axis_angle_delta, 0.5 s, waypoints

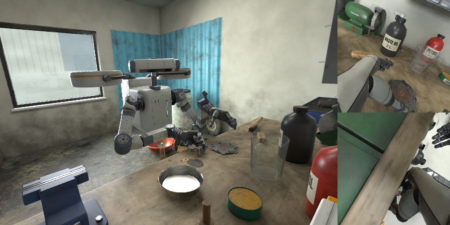R 496 -81 28, 86 -50 -13, 50 86 2, 0, tips 18 37 106, 19 53 108, 7 44 64, -11 42 57, -22 41 52. L 477 115 99, 54 -68 -50, -81 -58 -8, 96, tips 15 12 123, 21 -106 124, 4 -106 125, -13 -107 122, -28 -104 102. Camera 972 -635 393, -76 61 -24, 63 77 -4

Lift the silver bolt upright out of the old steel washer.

right position: -0.2 0.2 0.0; gripper: 0.0; thumb: 0.1 0.3 -0.1; index: 0.1 -0.4 -0.2; middle: 0.0 0.0 0.1; ring: 0.0 0.0 0.0; little: 0.0 0.0 0.0
